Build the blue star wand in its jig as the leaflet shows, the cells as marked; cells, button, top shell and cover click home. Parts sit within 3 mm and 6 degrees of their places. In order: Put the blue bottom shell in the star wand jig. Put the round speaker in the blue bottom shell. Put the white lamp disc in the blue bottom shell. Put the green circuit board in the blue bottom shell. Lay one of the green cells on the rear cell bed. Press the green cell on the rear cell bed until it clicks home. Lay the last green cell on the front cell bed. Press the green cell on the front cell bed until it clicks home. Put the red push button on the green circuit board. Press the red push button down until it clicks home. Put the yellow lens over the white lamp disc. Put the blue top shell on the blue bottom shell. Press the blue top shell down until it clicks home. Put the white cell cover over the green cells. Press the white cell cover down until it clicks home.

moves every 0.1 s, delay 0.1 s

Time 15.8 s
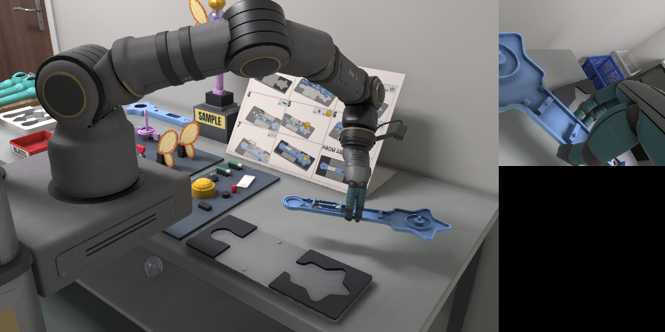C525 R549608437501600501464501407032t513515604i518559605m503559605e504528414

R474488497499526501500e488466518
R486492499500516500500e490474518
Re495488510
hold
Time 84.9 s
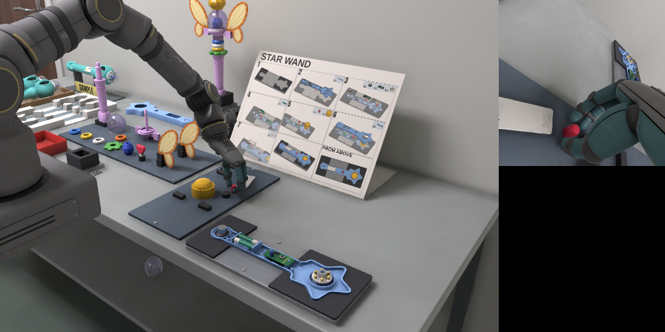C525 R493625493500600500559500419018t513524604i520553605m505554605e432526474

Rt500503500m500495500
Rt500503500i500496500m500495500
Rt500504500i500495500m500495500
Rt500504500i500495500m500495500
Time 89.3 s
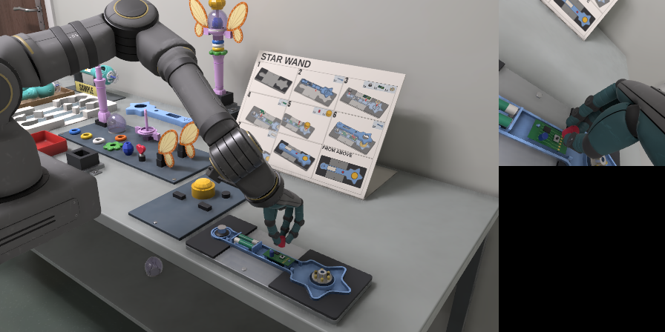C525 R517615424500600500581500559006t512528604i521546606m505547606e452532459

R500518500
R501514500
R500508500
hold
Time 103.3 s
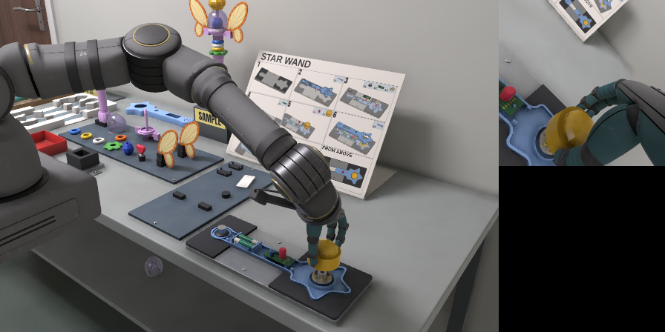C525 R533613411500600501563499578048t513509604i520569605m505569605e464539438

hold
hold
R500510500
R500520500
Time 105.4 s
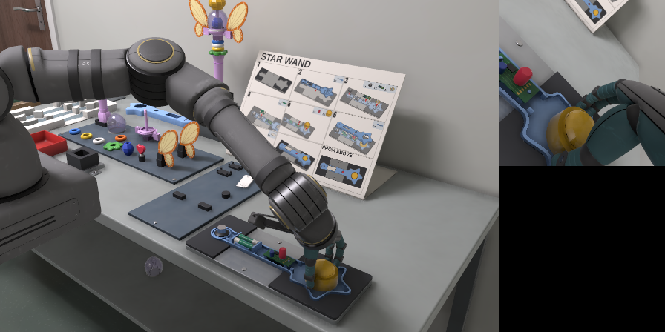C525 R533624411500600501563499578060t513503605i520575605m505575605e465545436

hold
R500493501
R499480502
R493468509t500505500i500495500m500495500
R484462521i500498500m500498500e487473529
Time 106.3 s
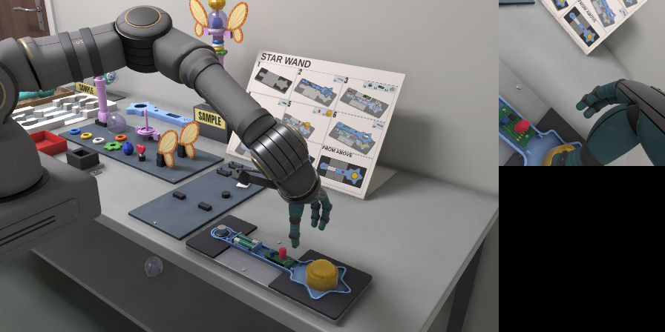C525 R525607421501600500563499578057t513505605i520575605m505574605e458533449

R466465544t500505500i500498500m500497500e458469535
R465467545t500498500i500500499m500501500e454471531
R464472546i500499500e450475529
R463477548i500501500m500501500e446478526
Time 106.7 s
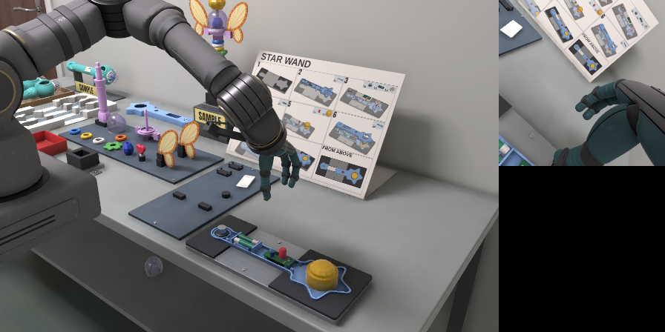C525 R511593439501600500562499578052t513508605i520572605m505572605e439519466

R462484550e444483523
R462490551e443487519
R461496551e442491515
R461499551e442494511
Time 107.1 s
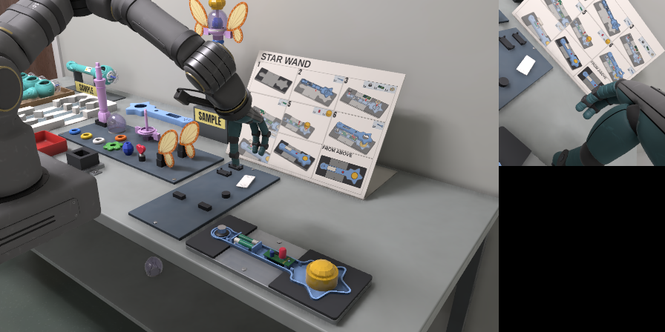C525 R499588455501600500562499578054t513506605i520573605m505573605e423514472

R461499551e442495506
R461499552e443497502
R461500552e445499498
R460501552e448501494
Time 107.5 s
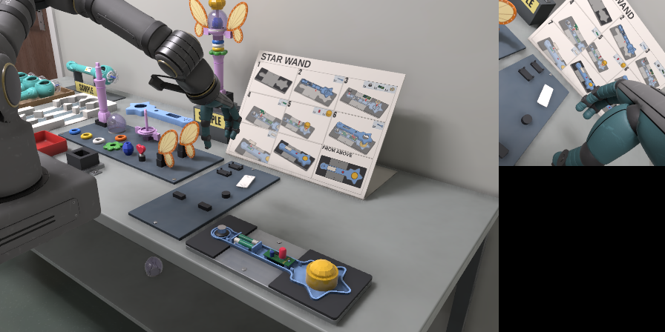C525 R485587474500600500562500578054t513506605i520573605m505573605e402512475

R461500551e451502491
R461499551e455504489
R461499551e460505488
R461500552e465505488
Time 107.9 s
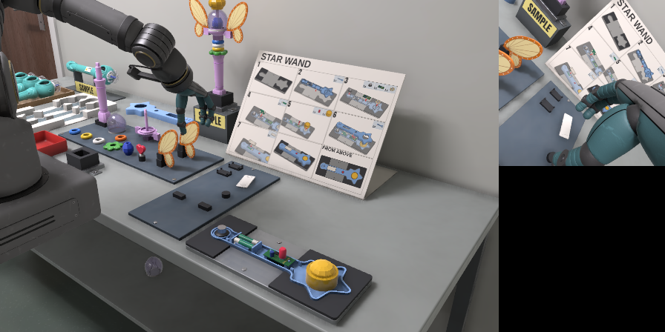C525 R469588496500600500562500578054t513506605i520573605m505573605e380514472

R461501552e470506489
R462501551e474508490
R462502550e478510492
R463503549e482512495
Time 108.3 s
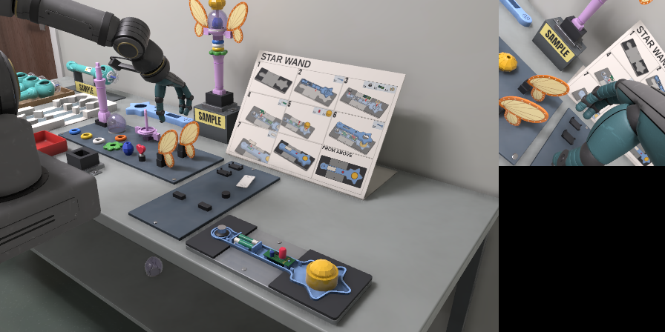C525 R457588513500600500562500578054t513506605i520573605m505573605e372516469

R463505548e485515498
R465506547e488517500
R465507546e491519502
R466507546e493521504
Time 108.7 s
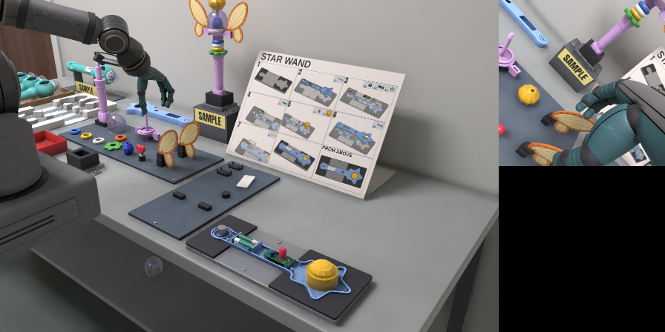C525 R442590533500600500562500578054t513506605i520573605m505573605e365523468

R469507541e495521505
R475507533
R484504521
R492502511
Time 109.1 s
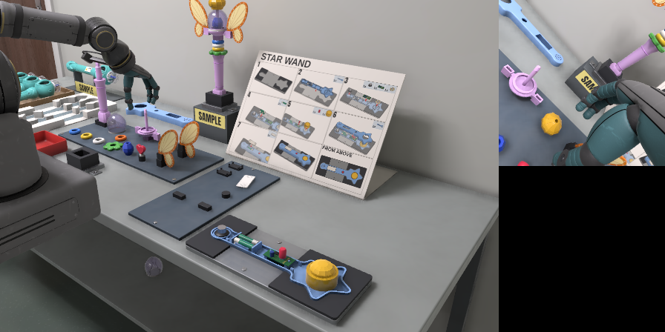C525 R431593547500600500562500578054t513506605i520573605m505573605e364529470

hold
hold
hold
hold
hold
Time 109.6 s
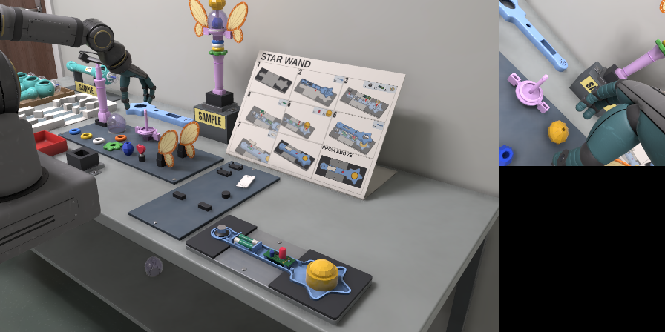C525 R429593549500600500562500578054t513506605i520573605m505573605e364530470

R502499499
hold
R502499499
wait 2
B502502500
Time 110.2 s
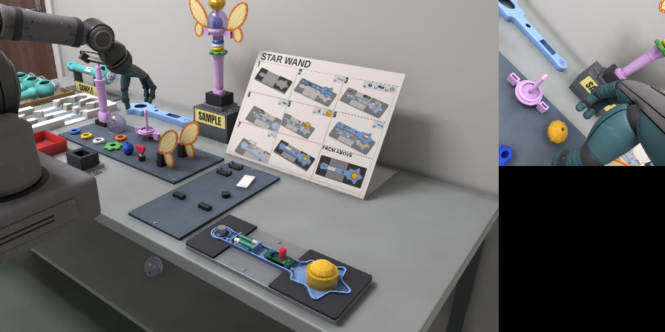C525 R430593549500600500562500578054t513506605i520573605m505573605e364530470

B507510500
B514521500
B521531499
R500501502 B528540499
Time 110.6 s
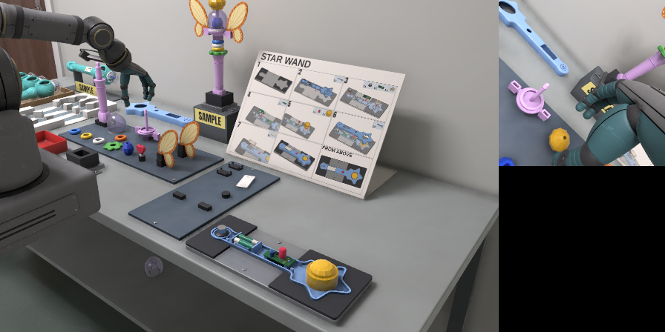C525 R428592555500600501562499578054t513506605i520573605m505573605e362530474

B533547499
B536552500
B537555499
B537555499
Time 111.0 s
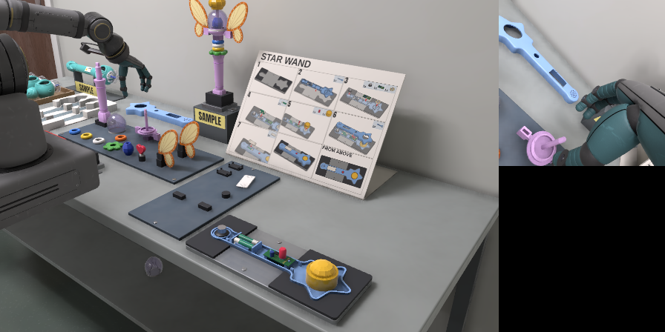C525 R421593578500600500562500578054t513506605i520573605m505573605e356530496

B536552499
B533547499
B528540499
B521531500
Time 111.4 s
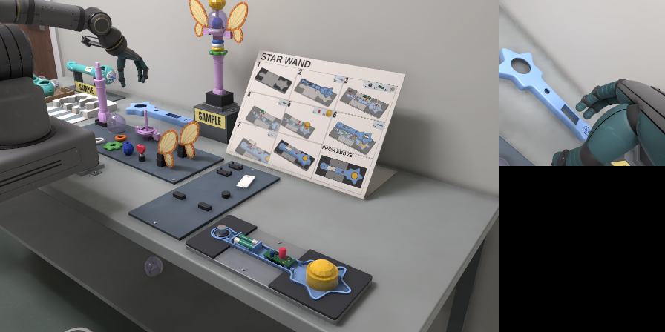C525 R414593605500600500563500578054t513506605i520573605m505573605e347530526

B514521500
B507510500
hold
hold
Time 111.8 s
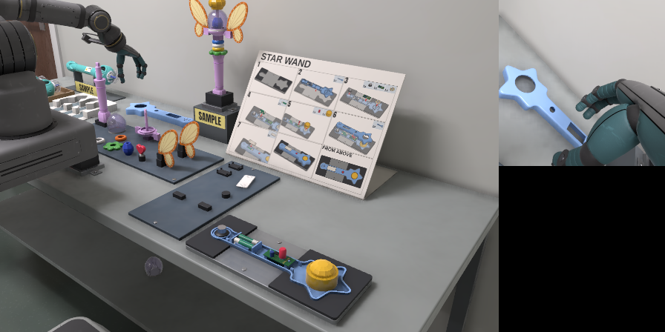C525 R412593611500600500563500578054t513506605i520573605m505573605e346529533

hold
hold
hold
hold
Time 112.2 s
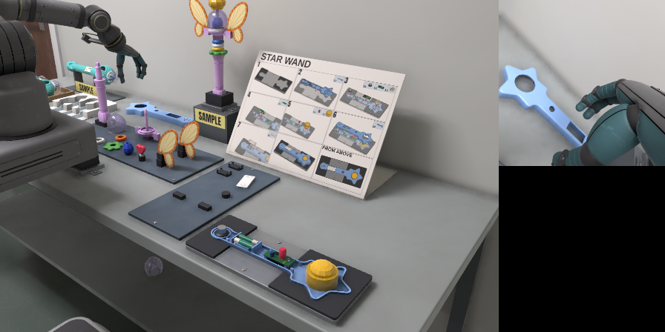C525 R412593611500600500563500578054t513506605i520573605m505573605e346530533

R508492508
R516486518
R527488530
R533498537
R531518534
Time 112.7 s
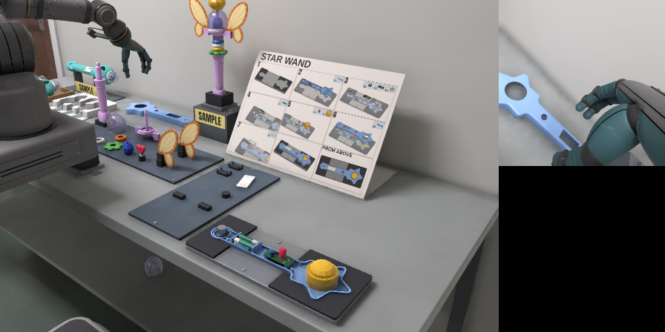C525 R416589617500600500563500578054t513506605i520573605m505573605e351530536

R524536526
R515549517
R509552511e517536509
R505542507501499500500e511529504
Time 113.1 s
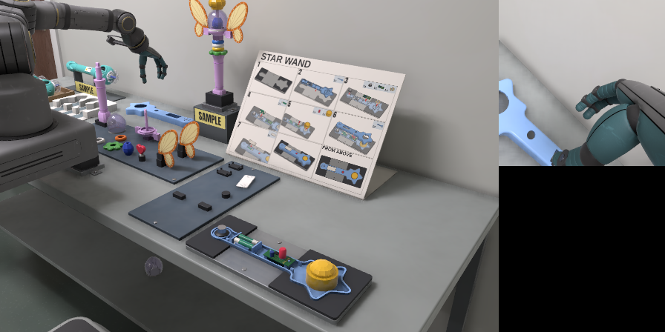C525 R426602628500600500563500578054t513506605i520573605m505573605e366542544

R502524503e506519503
R501508501e502504501
hold
R501499499
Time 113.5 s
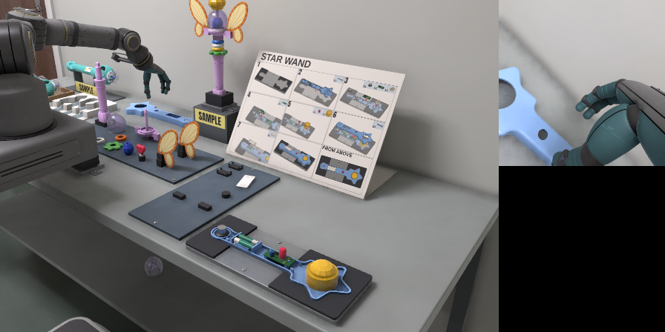C525 R427611629500600500562500578054t513506605i520573605m505573605e367547545

hold
hold
hold
R501500500500499501500
R503502502502498502500
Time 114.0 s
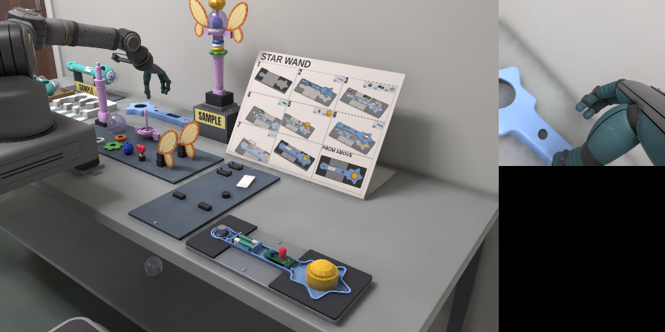C525 R427611629500600500562500579054t513506605i520573605m505573605e367547545

R507505504505496502500
R510507506508495502500e514489503
R513507507511495502500e518484503
R515506508513497501500e521480502
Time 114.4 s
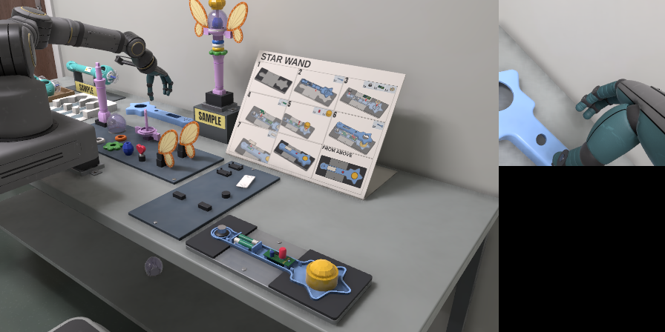C525 R430613631497600509557494582054t513506605i520573605m505573605e372543546

R518504507514499498500e524480502
R518500506513503496500e526476500
R517498502509506494500e528474498
R513496497504508494500e528473496
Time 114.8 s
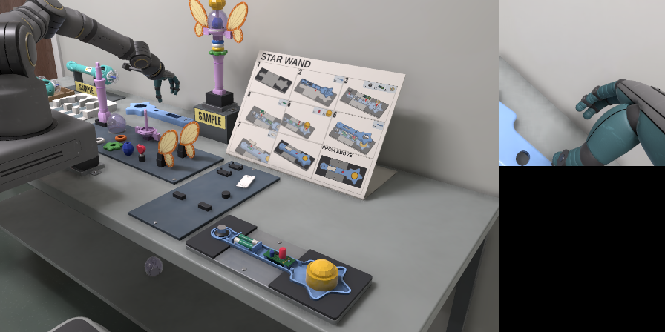C525 R435614634500597524558481579054t513506605i520573605m505573605e379538546

R506494493498509495500e528473495
R497492490493508498500e525472492
R488489488489505500500e523472490
R481488487486502503500e520475489
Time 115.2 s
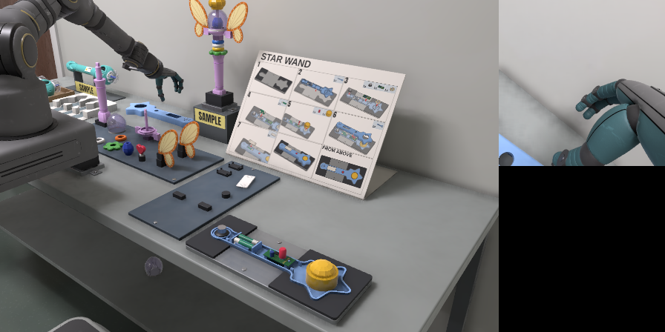C525 R437612632508598521565479573054t513506605i520573605m505573605e388528544

R477486488486498505500e517478489
R476486490487496505500
R479486492490495505500
R485490494493496503500
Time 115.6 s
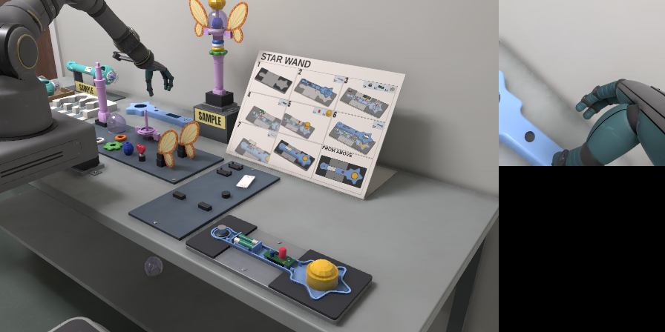C525 R428607628503600504565495576054t513506605i520573605m505573605e394520540

R492494497
hold
hold
hold
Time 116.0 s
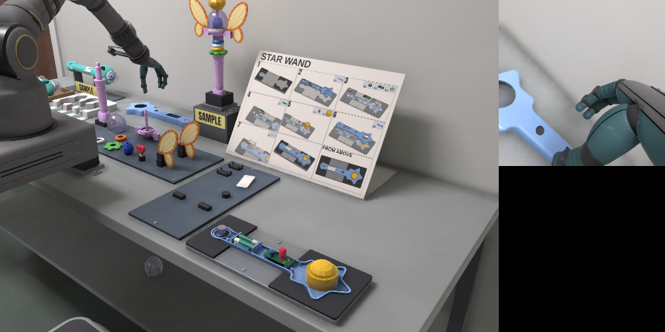C525 R425605627500600500563500578054t513506605i520573605m505573605e396517539

R502511502
R502523505500500501500
R502535509
R502538510
R501538508
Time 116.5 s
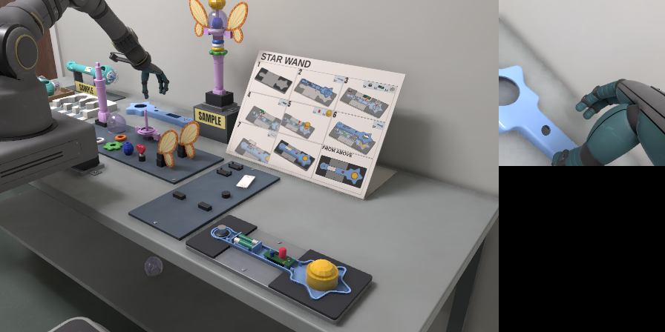C525 R425612628500600500563500578054t513506605i520573605m505573605e397523541

R501534505
R501527503
R501520501
R500511500
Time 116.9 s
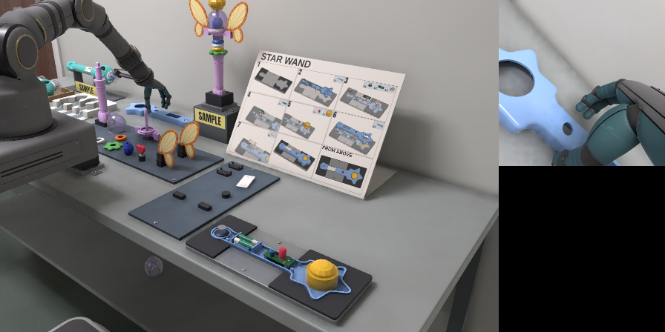C525 R426625631500600500563501578054t513506605i520573605m505573605e397535544

hold
hold
Rt500503500i500497500m500497500
Rt500508500i500491500m500492500
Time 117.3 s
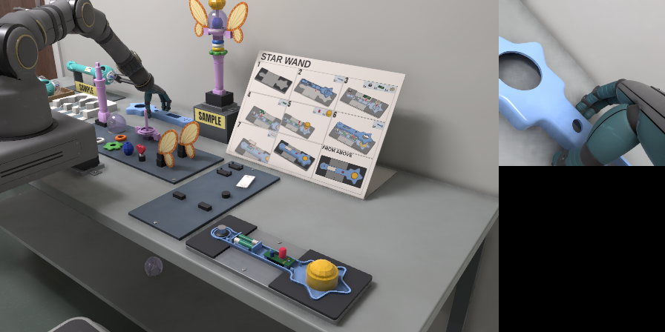C525 R426628631500600500563500578053t513507605i520572605m505572605e397537545

Rt500512500i500487500m500488500
Rt500511500i500488500m500488500
Rt500501500i500499500m500499500
Rt500508498i499497499m500498499
